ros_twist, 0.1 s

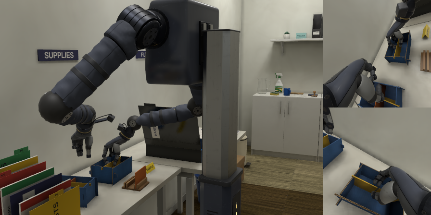R 484 -137 73, -7 25 -97, 99 14 -3, 20, tips 14 28 124, 24 63 125, 7 63 124, -10 42 59, -22 40 53. L 441 72 168, 0 0 -100, -81 59 0, 34, tips 17 -22 107, 20 -35 72, 4 -106 125, -8 -99 124, -21 -39 60. Base. Camera -498 1073 577, 49 -86 -15, -87 -50 -1

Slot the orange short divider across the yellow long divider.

right_twist: {linear: {x: -0.005, y: 0.001, z: 0.106}, angular: {x: -0.40, y: -0.23, z: 0.08}}
right_gripper: {position: 0.027}
right_thumb: {thumb_x: 0.000, thumb_y: 0.000, thumb_z: 0.000}
right_index: {index_x: 0.001, index_y: 0.011, index_z: 0.001}
right_middle: {middle_x: 0.000, middle_y: 0.000, middle_z: 0.000}
right_ring: {ring_x: 0.000, ring_y: -0.004, ring_z: 0.025}
right_little: {little_x: 0.000, little_y: 0.000, little_z: 0.000}
left_twist: {linear: {x: 0.000, y: 0.000, z: 0.000}, angular: {x: 0.00, y: 0.00, z: 0.00}}
left_gripper: {position: 0.034}
left_thumb: {thumb_x: 0.000, thumb_y: 0.000, thumb_z: 0.000}
left_index: {index_x: 0.000, index_y: 0.000, index_z: 0.000}
left_middle: {middle_x: 0.000, middle_y: 0.000, middle_z: 0.000}
left_ring: {ring_x: 0.000, ring_y: 0.000, ring_z: 0.000}
left_little: {little_x: 0.000, little_y: 0.000, little_z: 0.000}
cmd_vel: {linear: {x: 0.000, y: 0.000}, angular: {z: 0.00}}
